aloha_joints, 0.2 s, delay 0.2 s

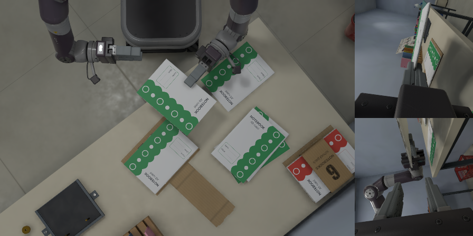R joints 12 51 26 86 -98 -93 -73, 468 -53 96, 7 100 0, 0 0 -100, 43. L joints 12 51 18 106 -54 -87 -85, 561 109 98, 74 -67 0, -1 -1 -100, 3. Torso joints 667. Base. Camera 812 63 1362, -11 0 -99, 2 100 0
[0.205, 0.884, 0.319, 1.856, -0.938, -1.525, -1.491, 0.03, 0.218, 0.884, 0.447, 1.504, -1.713, -1.618, -1.268, 0.46, 0.667, 0.000, 0.000, 0.000]

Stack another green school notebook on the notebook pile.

[0.501, 0.996, 0.229, 1.639, -1.657, -1.608, -1.282, 0.00, 0.112, 0.953, 0.394, 1.397, -1.706, -1.630, -1.175, 0.46, 0.667, 0.000, 0.000, 0.000]
